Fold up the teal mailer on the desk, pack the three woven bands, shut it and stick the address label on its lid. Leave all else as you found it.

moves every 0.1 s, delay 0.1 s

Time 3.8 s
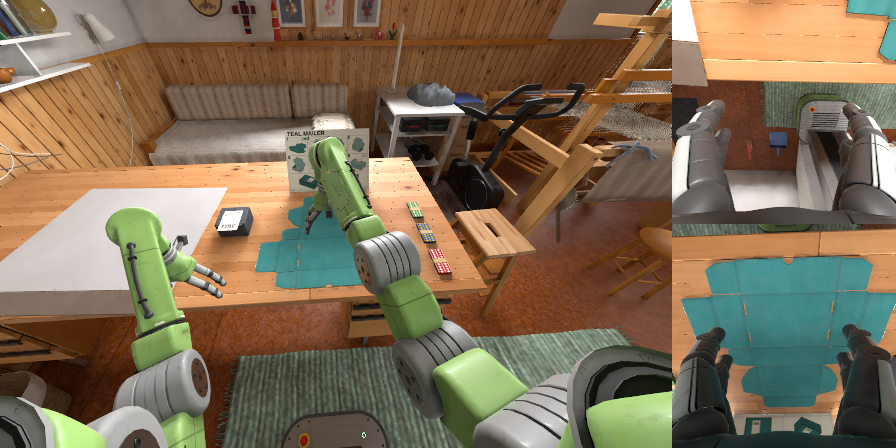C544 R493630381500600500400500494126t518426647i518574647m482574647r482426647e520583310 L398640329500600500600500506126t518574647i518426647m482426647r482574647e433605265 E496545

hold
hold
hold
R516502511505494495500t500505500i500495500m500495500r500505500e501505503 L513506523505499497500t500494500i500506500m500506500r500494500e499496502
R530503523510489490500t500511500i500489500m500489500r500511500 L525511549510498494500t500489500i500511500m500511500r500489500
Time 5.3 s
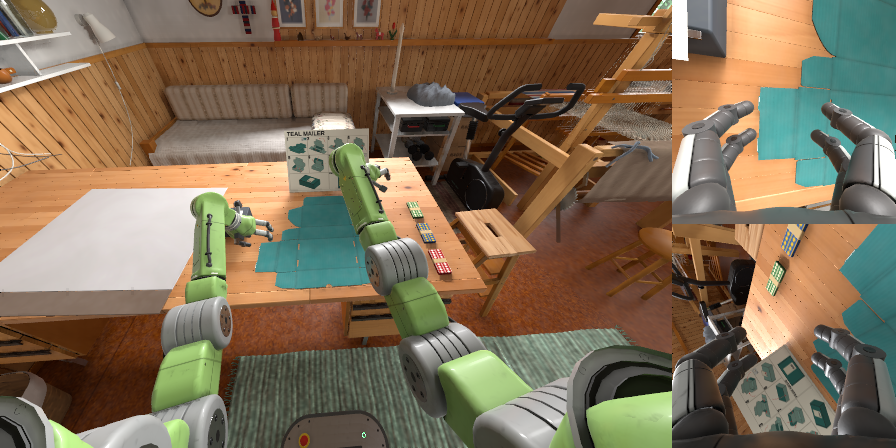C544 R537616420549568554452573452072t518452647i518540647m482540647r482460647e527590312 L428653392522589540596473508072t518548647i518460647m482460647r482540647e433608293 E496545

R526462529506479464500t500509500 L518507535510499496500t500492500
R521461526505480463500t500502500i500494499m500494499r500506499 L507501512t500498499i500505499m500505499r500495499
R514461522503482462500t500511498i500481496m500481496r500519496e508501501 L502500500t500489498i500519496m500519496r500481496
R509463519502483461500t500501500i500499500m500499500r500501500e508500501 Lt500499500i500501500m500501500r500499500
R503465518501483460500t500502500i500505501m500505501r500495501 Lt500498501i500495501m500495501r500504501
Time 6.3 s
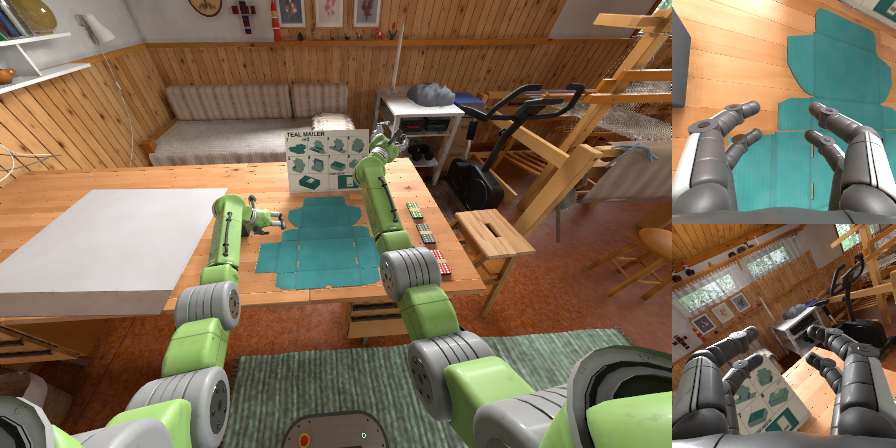C545 R547580445540493591584542466053t518465646i518534647m482534647r482466647e534596312 L436658408526582551594466506054t518535647i518465647m482465647r482534647e435608300 E496545

R479492506499487458500
R477498504498488457500
R476506503498488457500
R476510501498488458500
R477518498498488458500
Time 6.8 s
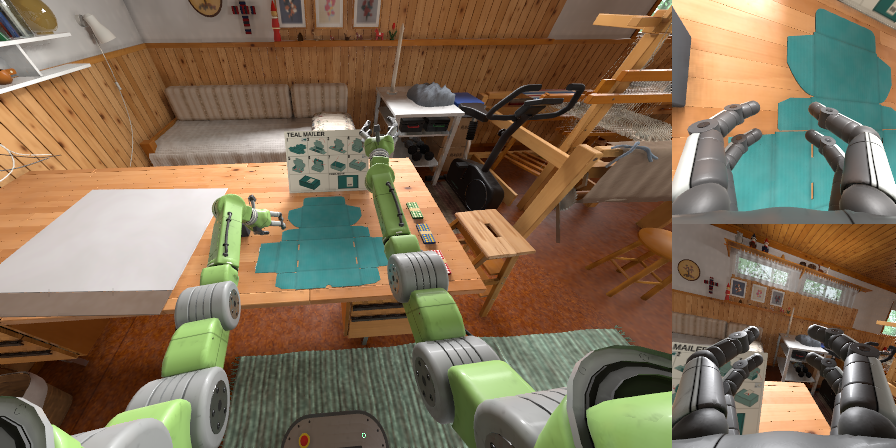C544 R535576449507478597594469486053t518465646i518535647m482535647r482465647e538598311 L436658409526582551594466505054t518535647i518465647m482465647r482535647e435608300 E496545

R478523496498488457500
R480530494497487457500
R482534492497487458500
R485541490497486459500
R489545487497485459500
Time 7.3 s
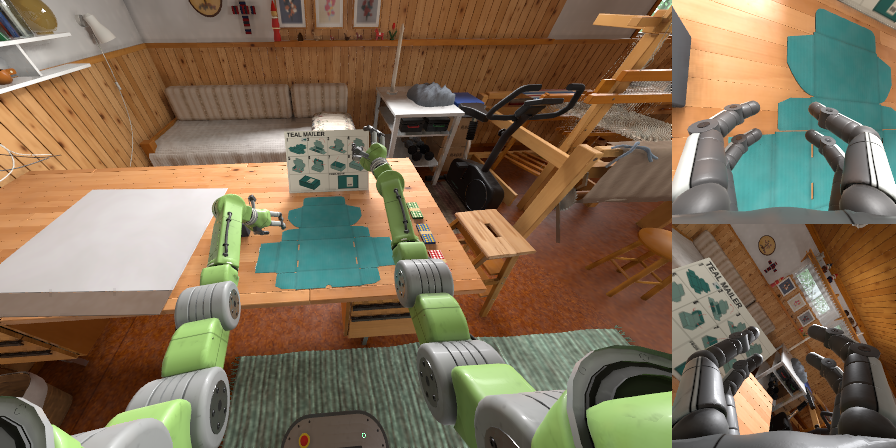C544 R523590448474491596547412505053t518465646i518535647m482535647r482465647e543603310 L436658409526582551594466505054t518535647i518465647m482465647r482535647e435608300 E496545

R495548485496485459500
R499552482495484459500
R505555479495483460500
R509556476494482462500
R515557473493481463500
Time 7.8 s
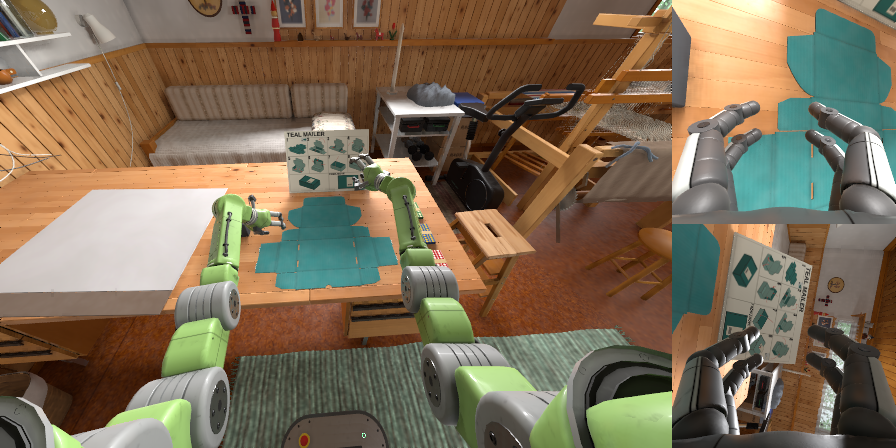C544 R520616440454526585473405514053t518465646i518535647m482535647r482465647e547607309 L436658409526582551594466505054t518535647i518465647m482465647r482535647e435608300 E496545

R519554472492481464500e507493501 Le500511503
R520547473493483469500
R520537476493486476500
R520532477493487479500
R521530477493487480500
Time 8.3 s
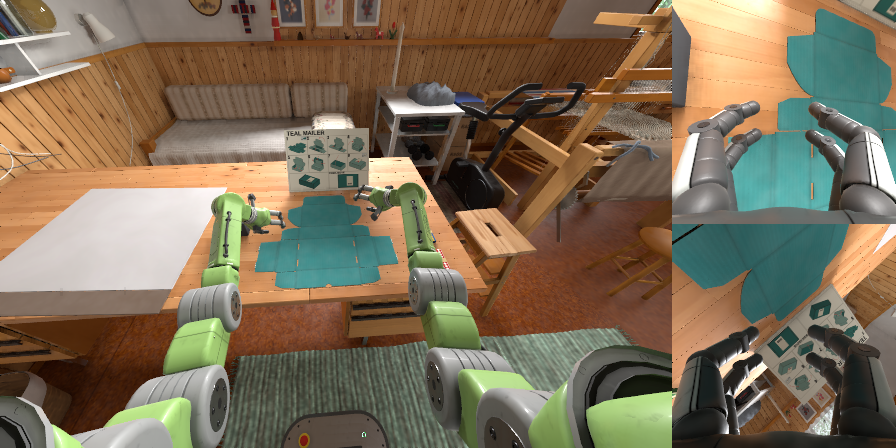C545 R529642426457562565422438507053t518465646i518535647m482535647r482465647e550607308 L436656409526582552594466506054t518535647i518465647m482465647r482535647e434610300 E496545

R523529476492487481500
R523526476492488482500
R515516484495492488500 L500500499
hold
R500501499
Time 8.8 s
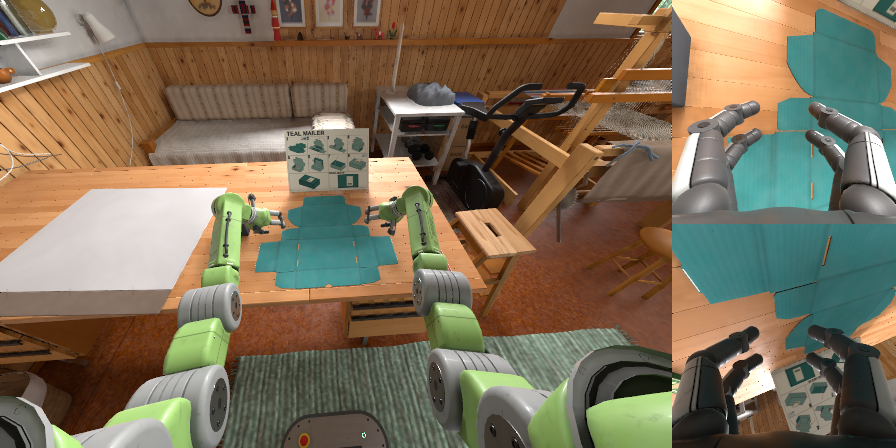C544 R539656415467581549406465494053t518465646i518535647m482535647r482465647e552607307 L436656409526582551594466506054t518535647i518465647m482465647r482535647e434610300 E496545

R499501499
hold
hold
R500500498 L501500498
L501501498
hold
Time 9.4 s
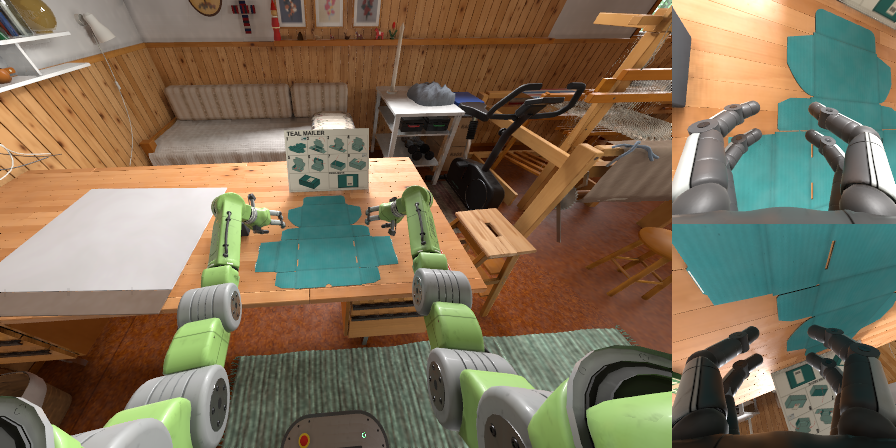C544 R540656415467581548406466494053t518465646i518535647m482535647r482465647e552607307 L436656408526582551594466506054t518535647i518465647m482465647r482535647e434610300 E496545

hold
hold
R500512504 L499511504
R500522508 L498522509500499499500
R500525508 L499525508
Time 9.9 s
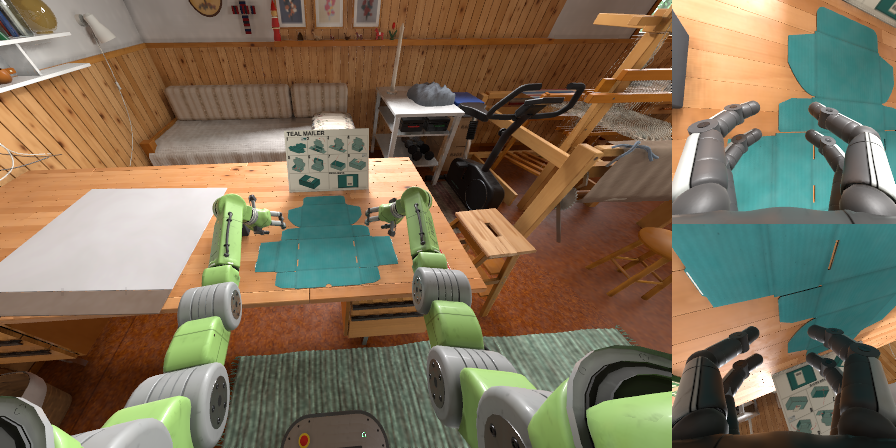C544 R540660416467581548406466494053t518465646i518535647m482535647r482465647e552607308 L436659410527582551594466506054t518535647i518465647m482465647r482535647e434610301 E496545

R500522504 L499522504
R500517499 L500517500
R500511495 L500512495
R500506489 L501505489
R501504481 L501502482
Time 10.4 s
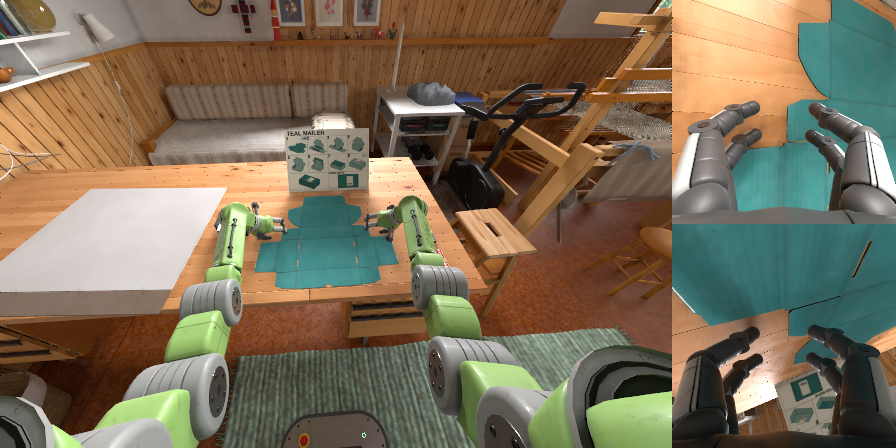C545 R540668417467581548406466494053t518466646i518535647m482535647r482465647e552608310 L436668411527581552594465506054t518535647i518465647m482466647r482535647e434610303 E496545

R502503471499500500500 L502502472
R502503464498499500500t501498501 L502502464499501500500
R502503460497499500500t501497501 L503503461497501500500
R503503459497499501500 L503503460497501500500
R503504460497499501500t500497501 L503503461497501499500m500498500
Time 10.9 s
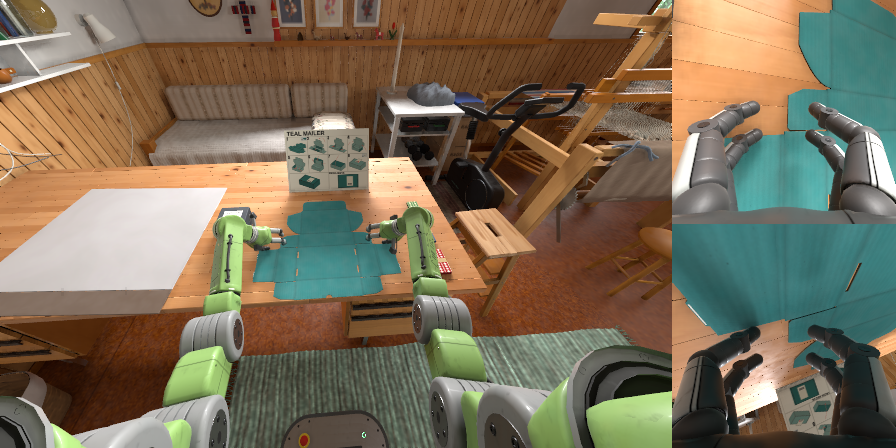C544 R540668401468582547406466494052t519466647i518535647m482535647r482465647e552617297 L437668395527582550594466506054t518535647i518465647m482466646r482535647e436620290 E496545

R503504460497499501500 L503503460497501499500
R502504460497499500500t500497500 L503503461497501499500
R502504461496499500500t501496500 L503503462497501500500e505510472
R502504467 L502502468497501500500m500497501e503508478
R502504476497499501500 L501502476497501499500e502505486
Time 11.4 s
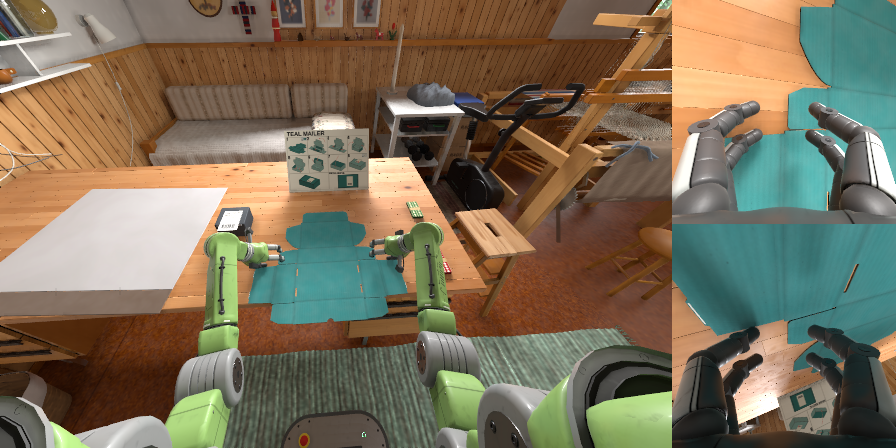C544 R542668382467584543406466494053t518465646i518535647m482535647r482465647e551623280 L438669376527584547594466506054t518535647i518465647m482466646r482535647e439626273 E496545

R501504486 L501503487m500497501
hold
L500503499
hold
R500502499499500500500t500495501i500502500m500502500r500498500 L500501500t500502499i500498500m500495500r500502500
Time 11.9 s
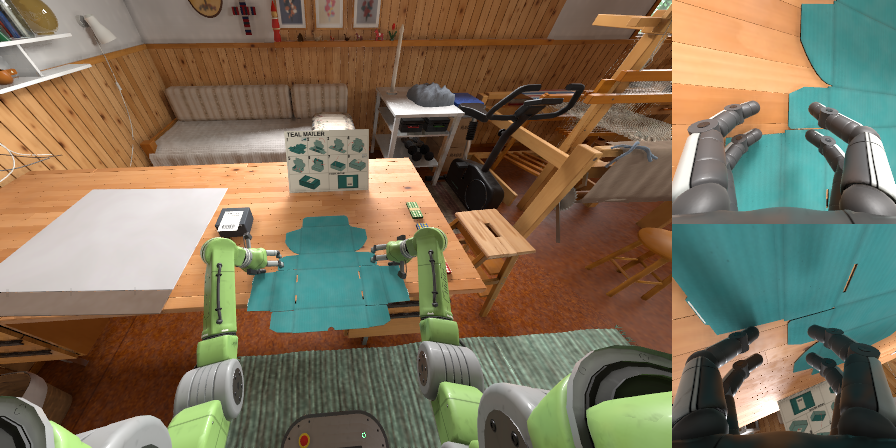C544 R542669378466585541406466494053t519465646i518535647m482535647r482465647e550624276 L438669371528585545594466506054t518535647i518465647m482465647r482535647e439628269 E496545

R499491504 L501490506
R496479506499500500500t500494501i500502500m500502500r500498500 L502478514499500498500t500502500
R482481487498499497500t500499500 L499477518497499490500m500499500
R466493461497499493500t500502499 L495484519495497481500m500501500
R458500445496499490500t500503499 L491489518494496475500m500502500
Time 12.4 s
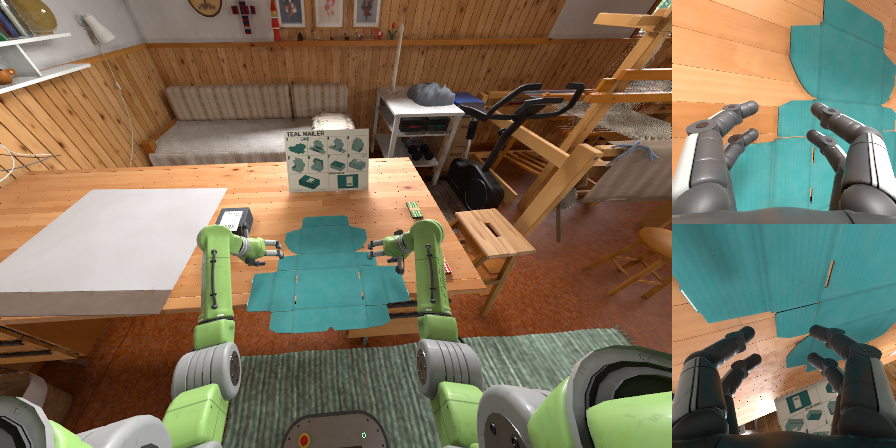C544 R537663374469587539405469494060t519460647i518536647m482536647r482463647e549622276 L438662376536584542590457509058t518537647i518463647m482461647r482537647e437624275 E496545

R456500443496499490500 L490489517494496473500
R456502443495499490500 L491490517494496473500
R458503445495498491500 L493492519495495474500
R459504446495498491500e499498474 L495498519502492477500
R459505448495499491500e501498480 L497504517509488481500e493506502
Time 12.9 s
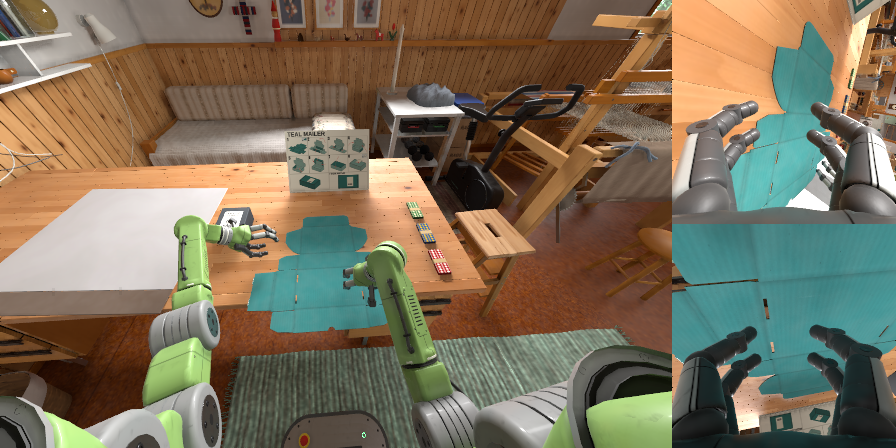C544 R515663346485593532401486494058t519463646i518537647m482537647r482463647e544623254 L436656387568563538560423521058t518537647i518463647m482463647r482537647e425613291 E496545

R460508451496499492500 L498509514514485484500
R462511456496499493500 L498509514517483485500
R468516464497500495500 L499513514517482485500
R476517474498500497500 L500513516516483486500
R487519486498500498500e499499500 L503514516511489491500e506516499
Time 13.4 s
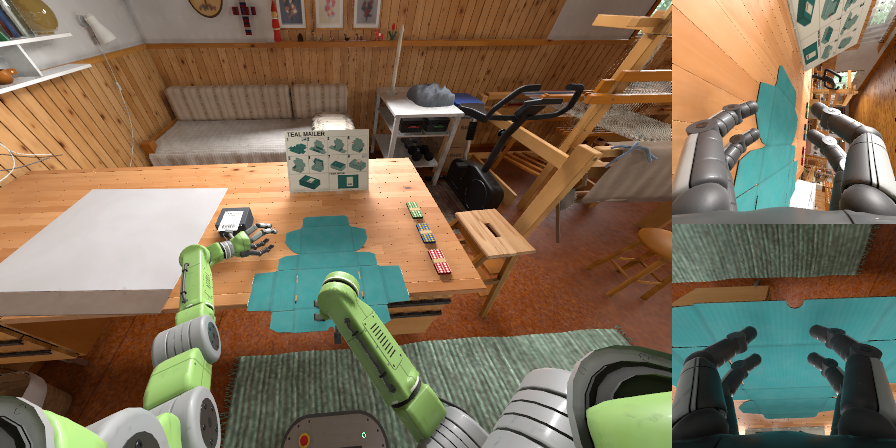C544 R496668324498596527400499494058t519463646i518537647m482537647r482463647e544622247 L434659397567529568529405511058t518537647i518463647m482463647r482537647e424621287 E496545

R496518495 L505513516505495497500
R501516498 L505508510501498500500
R501514499500499501500 L504503504
R501509498 L513501503
L523500506
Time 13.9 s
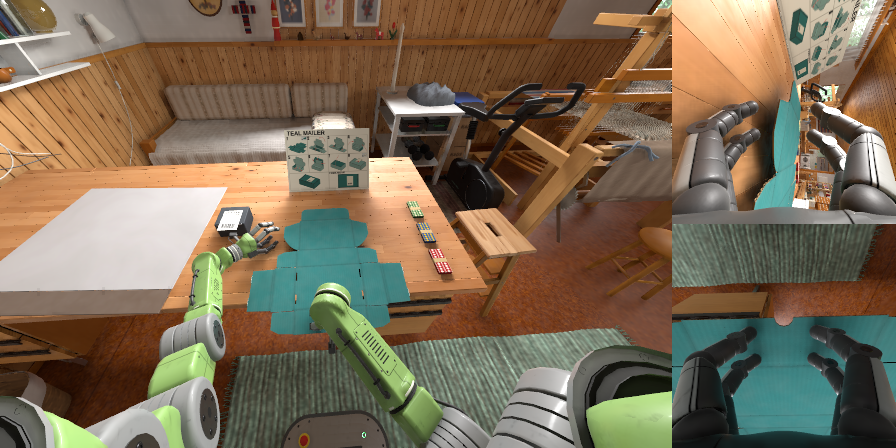C544 R494675322498597526400500494058t519463646i518537646m482537647r482463647e544622246 L436662402563521574523403507058t518537647i518463647m482463647r482537647e425623289 E496545

R501502499 L529501508
L529501509
Ri500501500 L529501510
L529500509
L529500509
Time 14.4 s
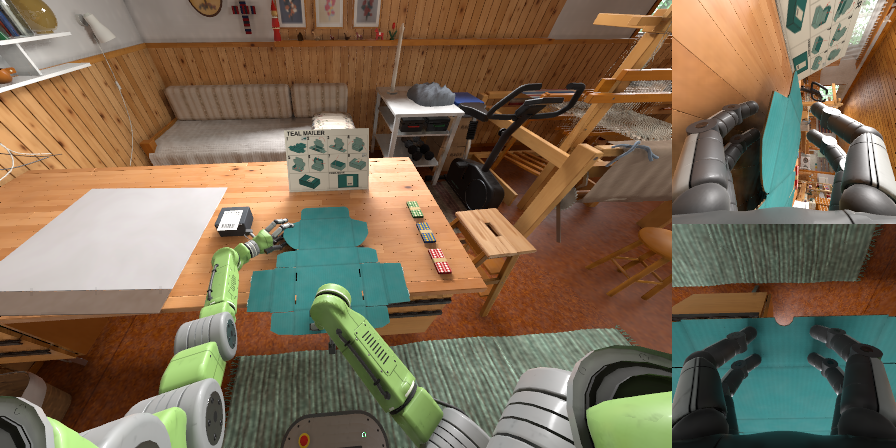C544 R494675322498597526400500494058t519463646i518537646m482537647r482463647e544623247 L451662407563521574524403507058t518537647i518463647m482463647r482537647e431624291 E496545

R500499499t500498500i500503500m500502500r500498500 L527501507
R500491501501500500500 L518499501501501501500
R500484505503500500500m500502500r500498500 L507498494
R499482514507500500500 L501498494501501501500
R498485524511500501500i500500501
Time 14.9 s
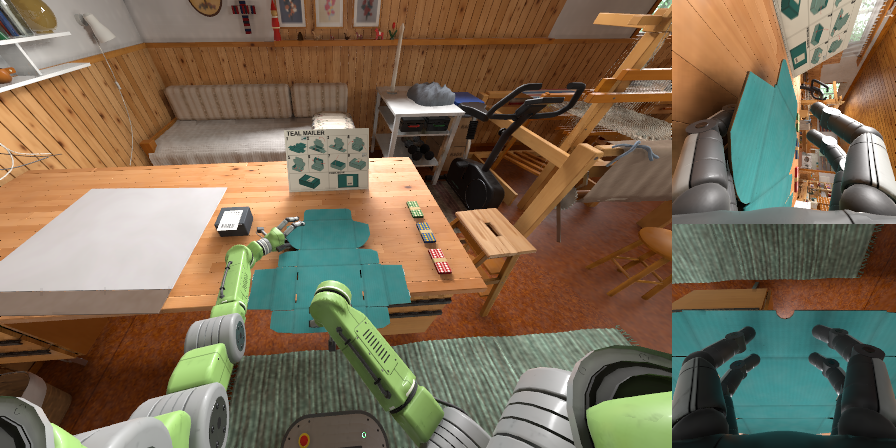C544 R493671323498596529400500494062t519461646i518540646m482538647r482462647e544622247 L460661408564521574525403506058t518537647i518463647m482463647r482537647e435624290 E496545

R497490538515500501500i500499500
R497494548517501501500i500499500
R498499548517500501500
R498502539515500501500
R499509522510500501500
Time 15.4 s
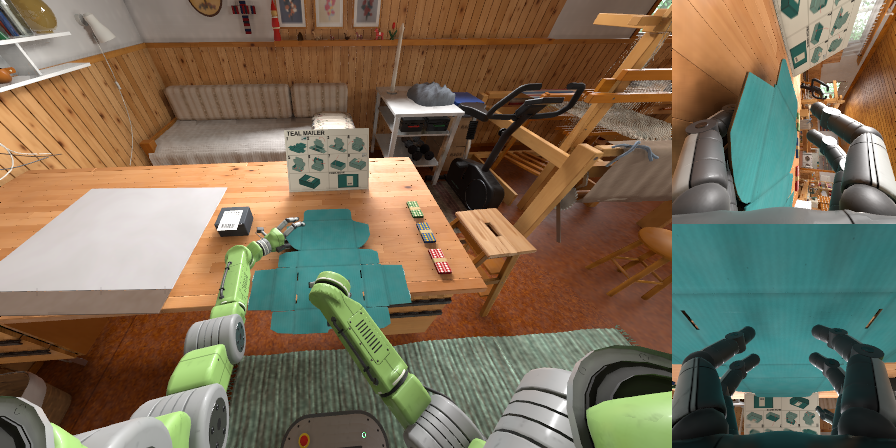C544 R492667346497585552400500494062t519461646i518539647m482539647r482461647e541625251 L460662408564521574525403506058t518537647i518463647m482463647r482537647e436625290 E496545

R500514507
R501515499
R501515498
hold
R502513498t500501501 Lm500502500
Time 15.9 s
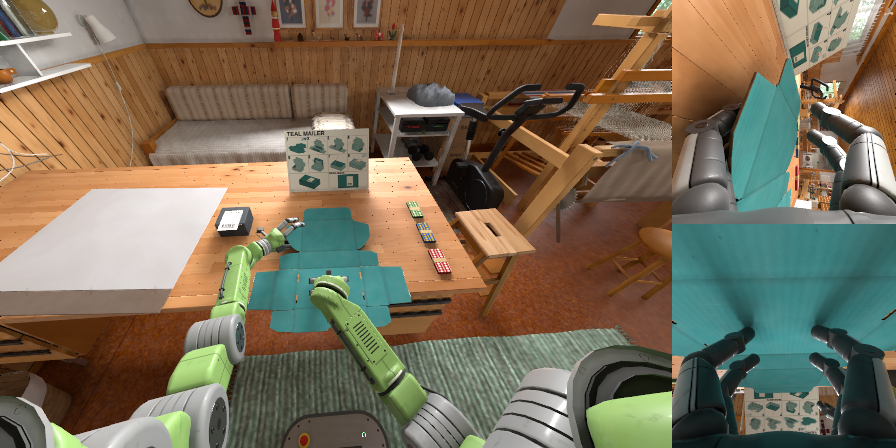C544 R492670351496581558400499494062t518460646i518538646m482539647r482461647e540628253 L460661408564521574525403505058t518537647i518463647m482461647r482537647e435625291 E496545

Ri500502501
hold
Rt501501501 L502499499501501501500m500503500
Ri500502502 L506491493507508506500
L511483487513515511500m500504500
L510479482516517512500
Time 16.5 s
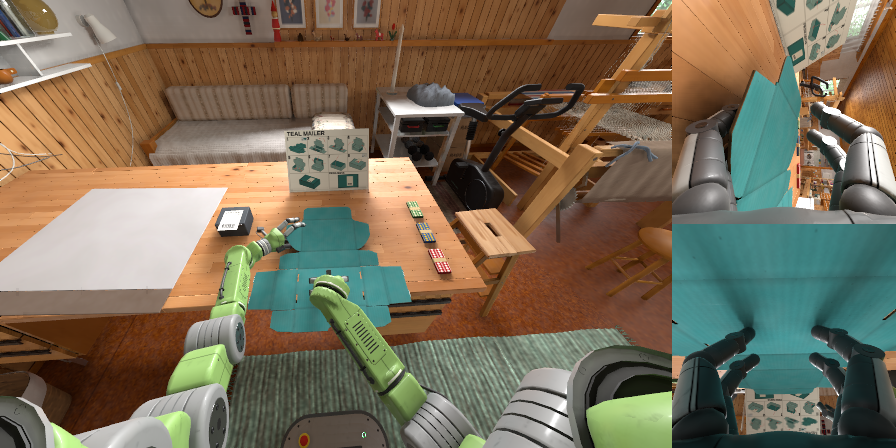C544 R492669351497581558400500495061t518461647i518538646m482539647r482461647e540628253 L461660407567520572528404500058t518537647i518463647m482461647r482537647e435625291 E496545

R502514498t501502500i500503502 L508480479518517512500
L506481478519518512500
Ri500504502 L504482479519518512500m500505499
L504482479520517510500
L503483478520517509500i500502500m500505499
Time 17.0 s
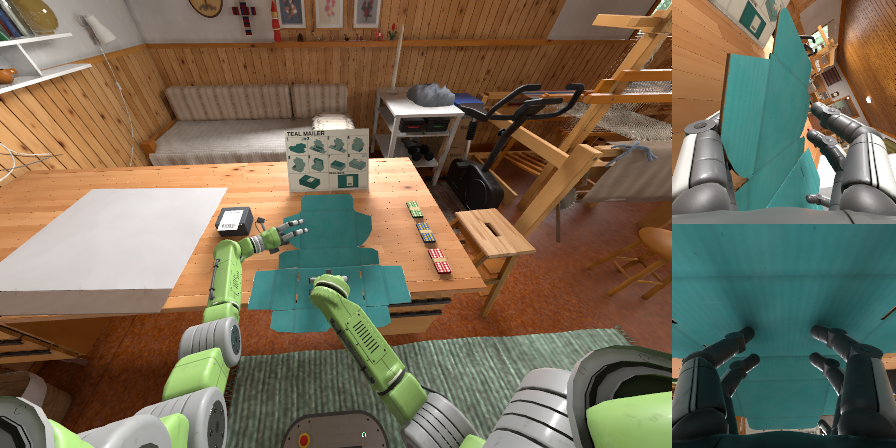C544 R492669351496581558400499494061t518460647i518538646m482539647r482461647e540628253 L464649396582516555543419459060t518537647i518461647m482462647r482537647e433625289 E496545

Rt501503500i500505501 L503485476521517509500i500503500
L503486475522516509500i500504500
Rt501504500i500506501 L502489473523515509500
Ri500506502 L501490471524515508500i500503500m500505500
L500493470524515507500
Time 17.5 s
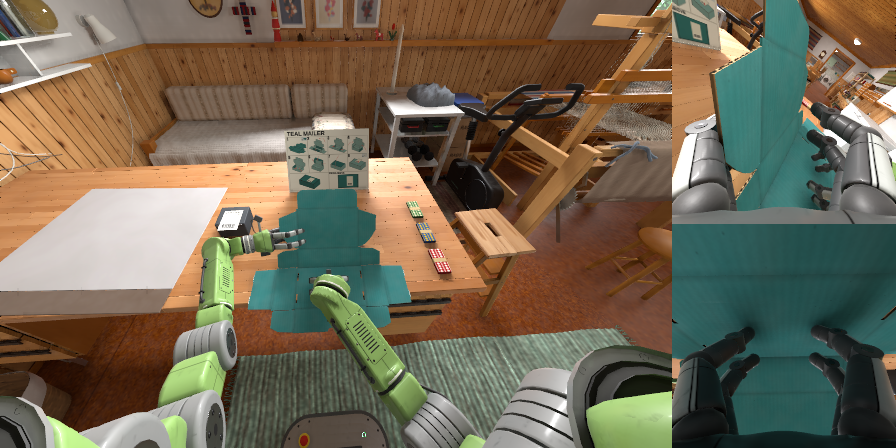C544 R492669351496582558400499494061t518460646i518538646m482539647r482461647e540628253 L465641382592513536537450422058t518537647i518463646m482463646r482537647e431626287 E496545

Rt501503501 L500496469524514506500i500502500
L499499467525514505500
Ri500506502 L499503466525513505500i500501500
L499507465525512505500
L499510462525511505500i500499500
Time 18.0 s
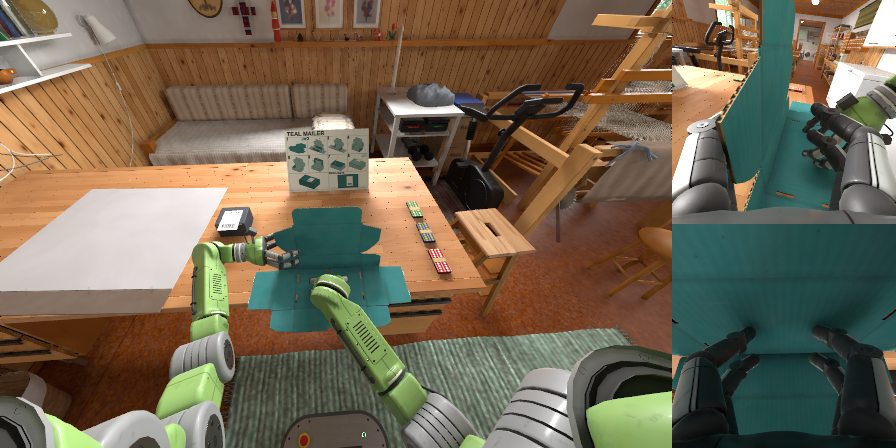C544 R492669351496581558400499494061t518461647i518539647m482539647r482461647e540628253 L465639365598511519519495402056t518537647i518465647m482464647r482537647e431629281 E496545

Ri500506501 L499515461525510506500i500498500m500503499
Rt501502500 L500517466522509505500
L500506493505503501500
L500494522487497497500
L498499538480497499500
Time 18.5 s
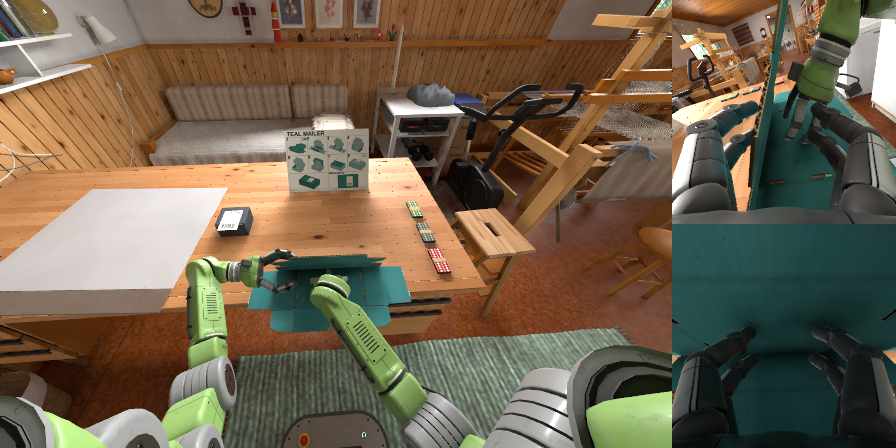C544 R492669351496581558400499494061t518462647i518539647m482539647r482461647e540628254 L464644349599514510505531405058t518537647i518463646m482464646r482537647e433634273 E496545

L496514539482499502500
L496526527490501506500m500502500
Rt501501499 L498533513497502509500
L499536504502503511500m500501500
L501535502503503512500
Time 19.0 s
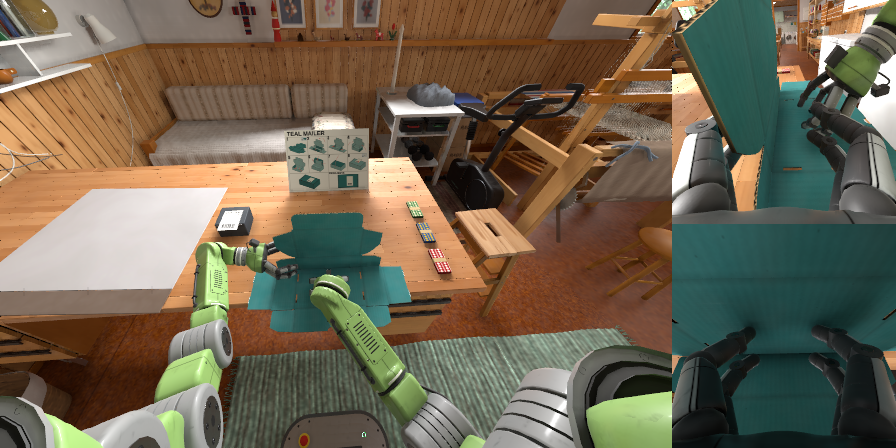C544 R492669350496581558400499494061t518461647i518539647m482539647r482461647e540628253 L463652363598521506505510401059t518537647i518462647m482465646r482537647e429626288 E496545

Rt501502500i500507501 L505530501502502514500
L509524500501501516500i500502500m500499500
L508518500501501513500i500503500m500498501
Rt501502501 L505516500500500508500i500504500
L502516500m500499500
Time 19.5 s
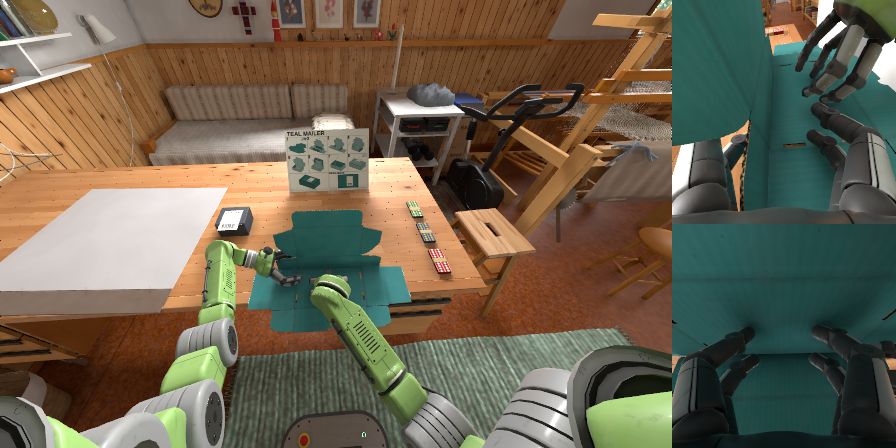C544 R492669351496581558400499494062t519461646i518539646m482539647r482461647e540628253 L465666363591542504497514401061t518537647i518460647m482464646r482537647e431627289 E496545

Ri500507502 L501515500i500505500
L500514499i500505500
Li500506500m500499500
L500514499
L500514499501501501500r500499501
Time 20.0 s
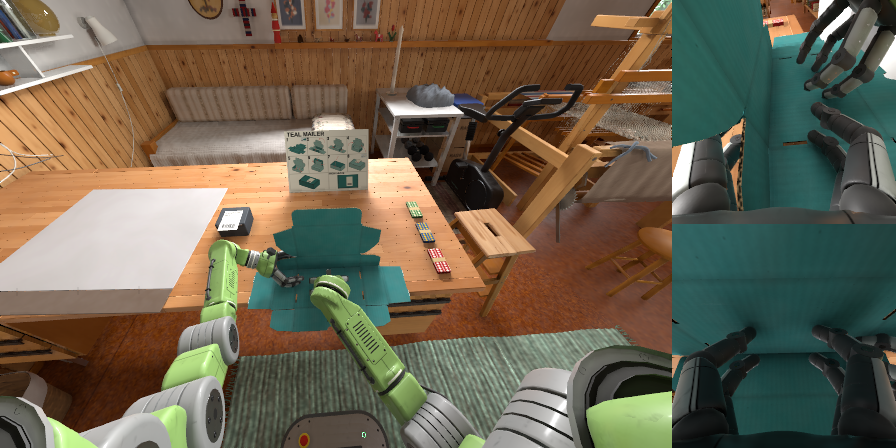C544 R491669352496581559400499494061t518462647i518539647m482539647r482461647e540628254 L465668365590544504498513401060t518537647i518461647m482463647r482538646e431627291 E496545

Rt501500500 Li500506499
R500512498t501498500i500509500m500502500r500498500
R501500496496501499500 Lr500498502
R501487492494503500500t501497500m500502500r500498500
R495481487494511505500i500503500 Lr500497502
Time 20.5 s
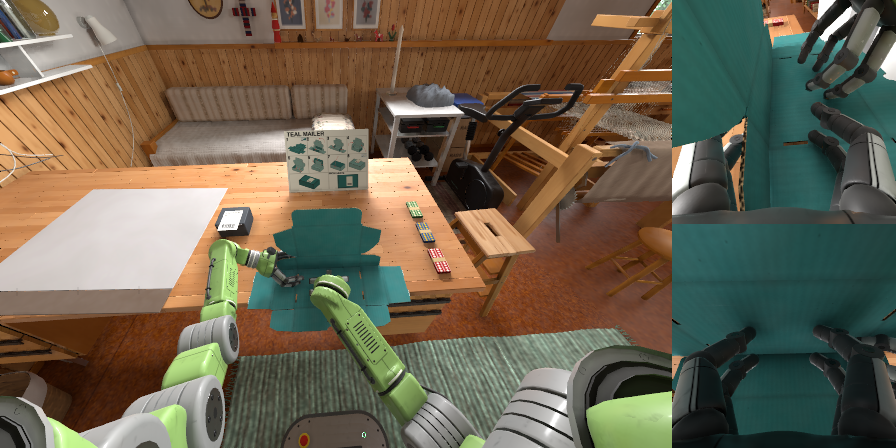C544 R492669350496582557400499494066t519461647i518543647m482540647r482460647e540628254 L465668365590544503498512401058t518537647i518463647m482463647r482539646e431627291 E496545

R488485480494520511500t499499500i500496500
R483490474494527514500i500494500 Lr500496502
R480493472494530516500
R479495472495531517500e497494499 Lr500496501e502504495
R481496472495531517500e498494498
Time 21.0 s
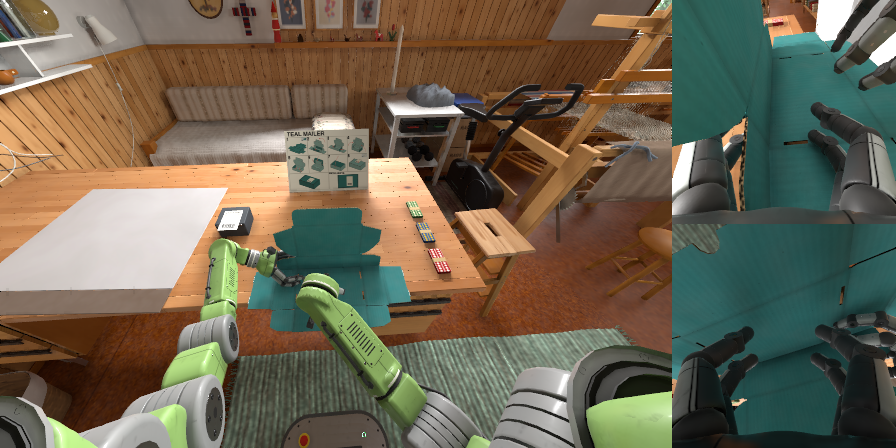C544 R486661339499587550407481531067t518459647i518542647m482541647r482459647e539623253 L465668365590544503498511401058t518537647i518463647m482463647r482538647e431626292 E496545

R488499476495531517500e501494496 Li500506500r500496501
R496503480495532517500
R502507483496532516500
R505509484496532515500 Lr500495501
R506509486496532515500 Li500506499
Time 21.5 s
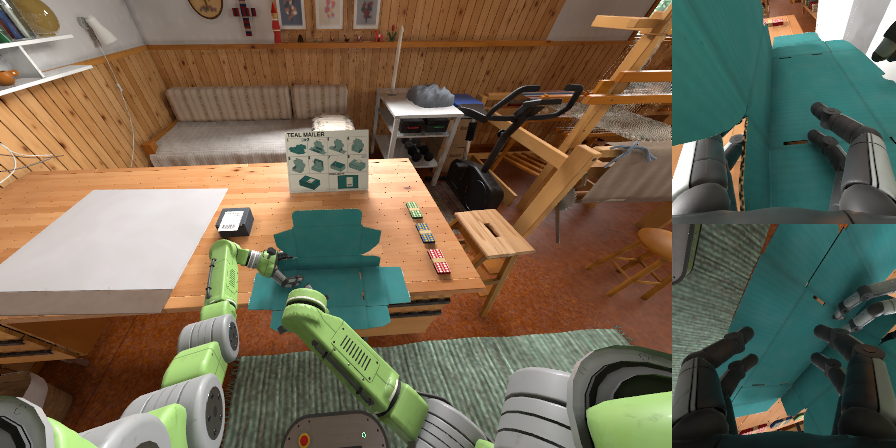C544 R481662326499589545448461576066t518459647i518542647m482541647r482459647e540622251 L465669365590544503498511401058t518537647i518463647m482463647r482538647e431626292 E496545

R506511487496530514500
R503517490498522511500 Lr500495500
R502524495499513506500
R501528500
R499526506499501501500 Lr500495501
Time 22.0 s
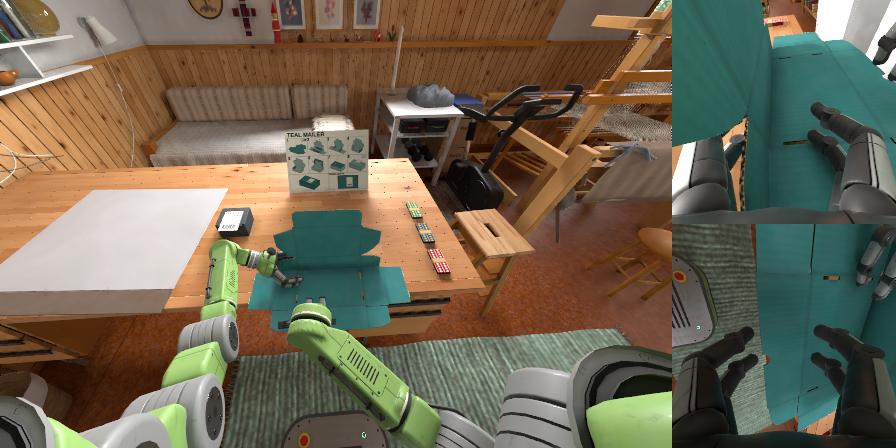C544 R484669319499591541495459591066t518459647i518542647m482541646r482459647e545622247 L465669365590544503498511401058t518537647i518463647m482463647r482538646e431626292 E496545

R499518514
R499506520
R499490518500500500500 Lr500494501
R498476514
R499470515498500500500
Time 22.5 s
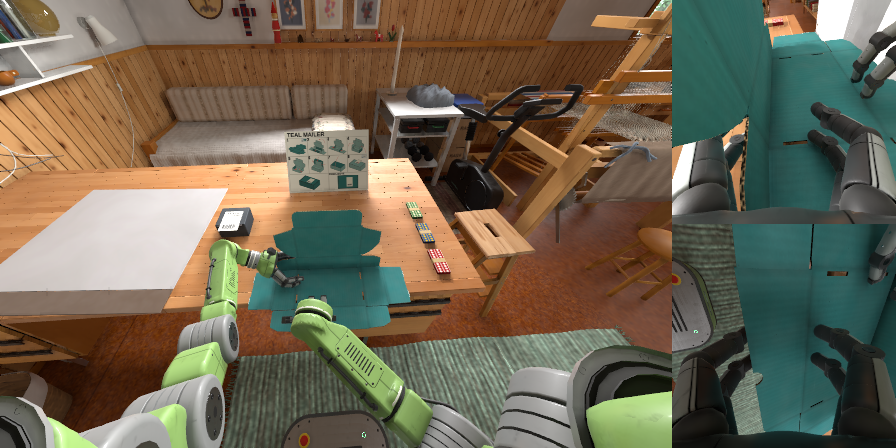C544 R484674325498591540496460591069t518456647i518541647m482541647r482459647e542624250 L465669365590544503498511401058t518537647i518463647m482463647r482538646e431626292 E496545

R498469520495500500500t500507500i500492499m500492500r500509500
R498474527493500500500t500517498i500479496m500479496r500523496
R498480533492500499500t500527495i500468491m500467491r500535491e476488532 Li500505499
R498488537492501499500t500520496i500476493m500476493r500531492e476489536
R497495539493501500500t500513498i500487497m500487497r500523495e478488536
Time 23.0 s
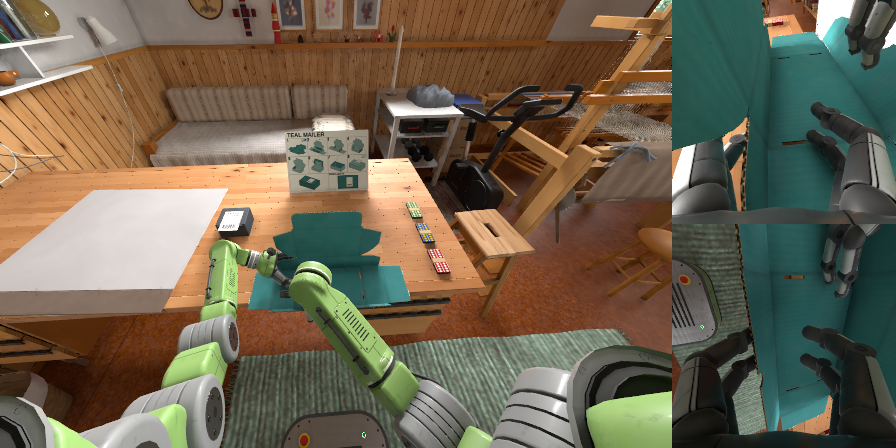C544 R483660335499595532495468595037t518469645i518522643m482521643r482470645e534618259 L465669365589545503498512401058t518537647i518463647m482463647r482536647e431626292 E496545

R497503538495500500500i500498503m500498503r500512499e483490533
R498509531t500501502i500503504m500503504r500505501e488495525
R500504506t500494502i500510504m500510504r500497502e499500502
R502495479503500500500t500484503i500521504m500522504r500485502e510502480 Lr500496500
R502498462506500500500t500479502i500528503m500529503r500476502e518507465 Lr500495500
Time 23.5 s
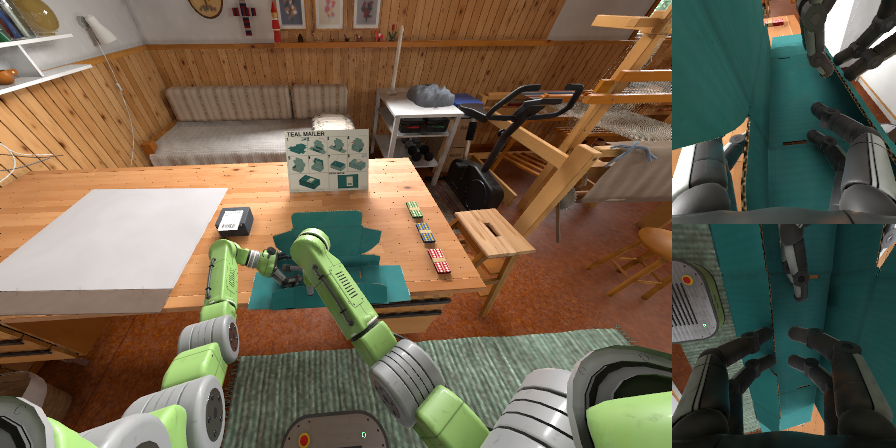C544 R483659348499597525496475597019t518479644i518514644m482513643r482482645e527614272 L466668365590544503498511401058t518537647i518464646m482463647r482537647e431626291 E496545

R502505461508500501500t500483502i500523502m500524502r500476502e522510463
R501506475t500491500r500483500e515507476 Li500504500
Rr500494500
Rr500499500
Rr500502500
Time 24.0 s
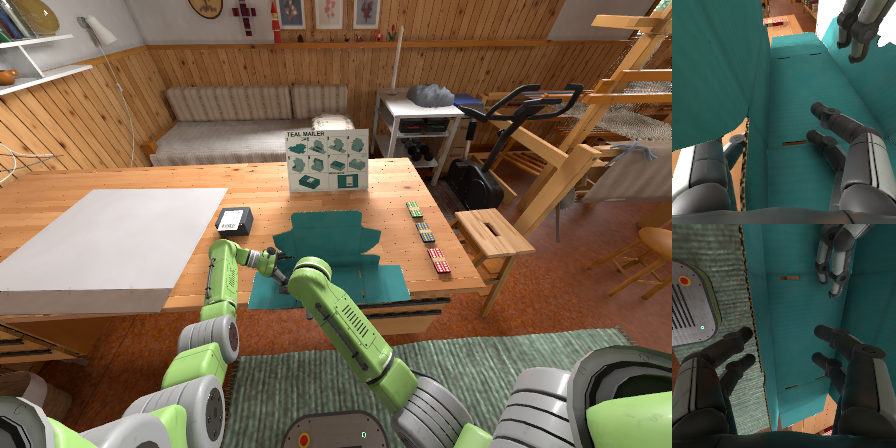C544 R483658334498594533496466594069t518457647i518542647m482543647r482455647e535618259 L465668365590544503498512401058t518537647i518463646m482463647r482537646e431626292 E496545

Lr500495501
hold
R500503502
R500504503
R500504503
hold
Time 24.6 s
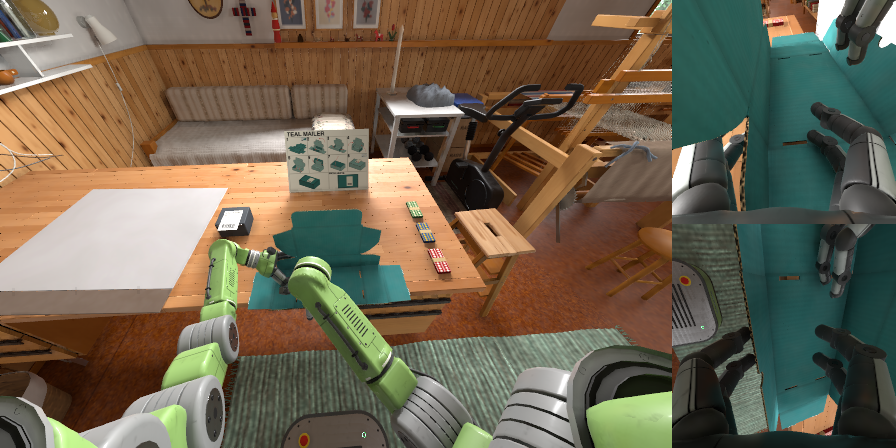C544 R483659334498594533496467594069t518457646i518543647m482543647r482457647e535618259 L465668365590544503498512401058t518537647i518463647m482463647r482537646e431626291 E496545

R500502502 Lr500495501
hold
R502500502
R510489506494499504500e501497506 Le502503496
R520478511488498509500t500503500i500498500m500497500r500503500e502494513
R528474519487496514500t500504500i500495500m500495500r500505500e505495518 Le501503496
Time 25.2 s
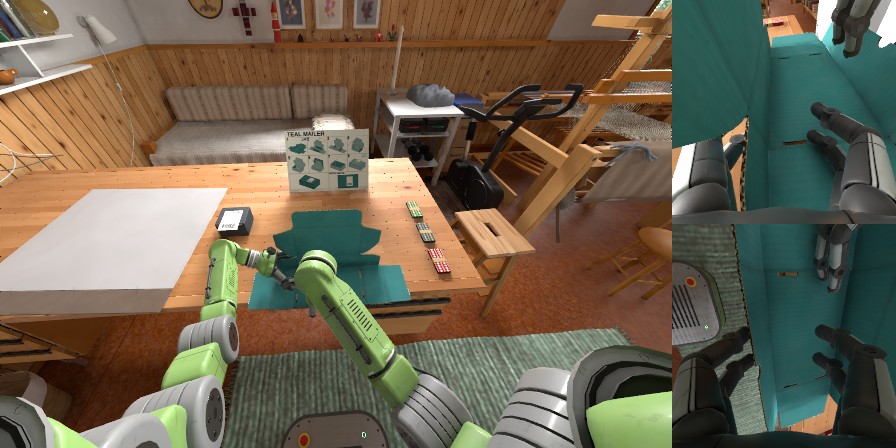C544 R486656335494596528497472596070t518457646i518543647m482543647r482457647e535618259 L465668365590544503498511401058t518537647i518463647m482463647r482537647e431626292 E496545

R533478525489495518500t500515498i500479497m500480497r500520497e509495518
R537487524492493523500t500525495i500464491m500465491r500535491e515497513
R538493520495492527500t500498500i500503500m500503500r500497500e519499508
R538497517496491529500t500488502e520500509
R538498517497491529500r500480504
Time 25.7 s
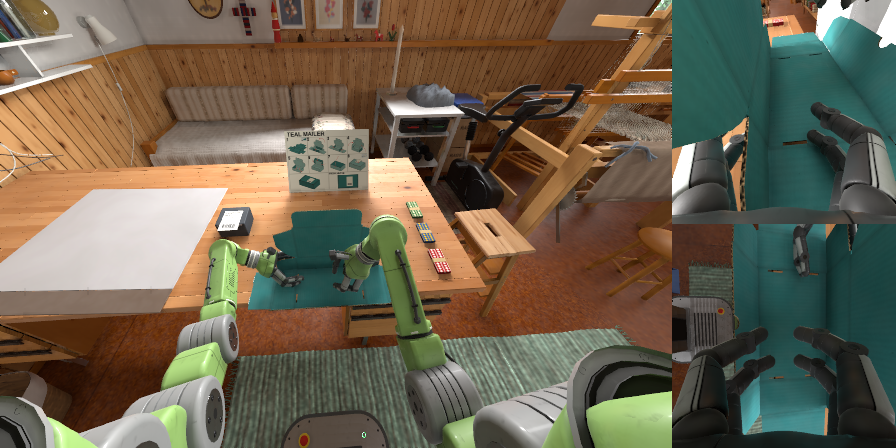C544 R503647345455588511493484599038t518470645i518524645m482525645r482475645e541617266 L465668365590544503498511401058t518537647i518463647m482463647r482537647e431626291 E496545

R539502517496493528500t500495501
R541508515495495525500
R544518514494498520500
R546526512493501515500
R546530512492503512500
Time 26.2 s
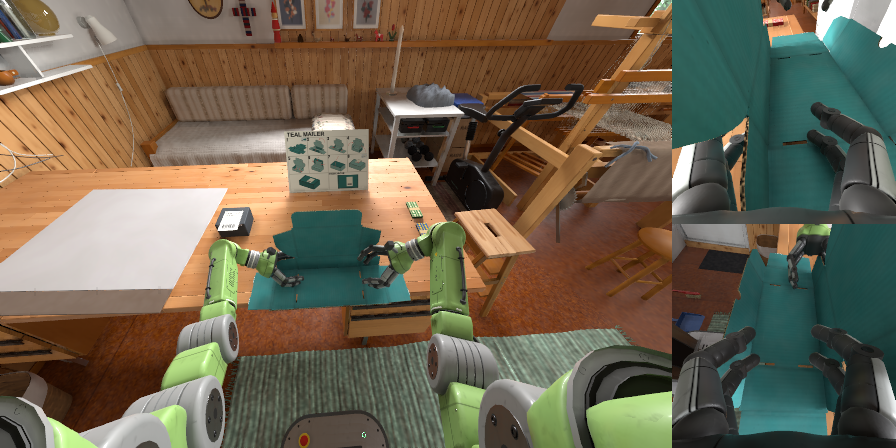C544 R524650351420560499490488599061t518461647i518538647m482539646r482462647e552616277 L465668365590544503498511401058t518537647i518463647m482463647r482537647e431626291 E496545

R546531512492503512500
R542530514493503511500
R534528519494505508500e528501530 Le502503496
R518524529496509504500
R501519536498511500500
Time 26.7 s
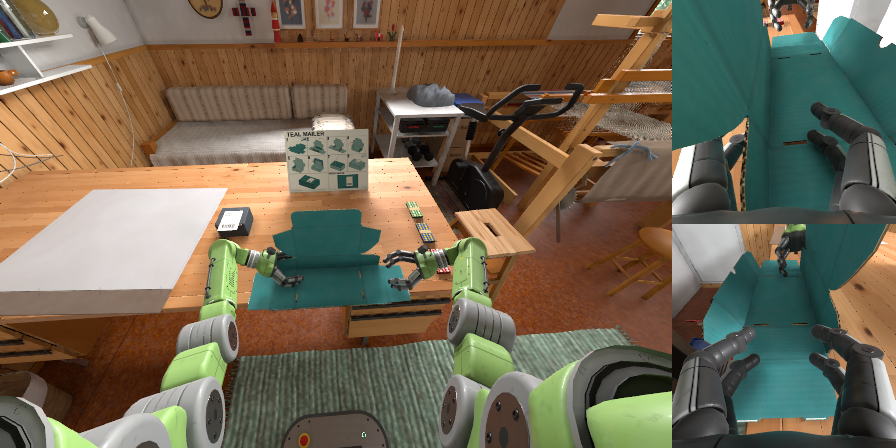C544 R546663358409542498498499600061t518461647i518538647m482539646r482461647e568614293 L465668365589545503498511401058t518537647i518463647m482463647r482538647e430625291 E496545

R485512532500510498500
R475508523500507498500
R469506510
R471504499500500498500
R485502487501496499500 Lr500494501
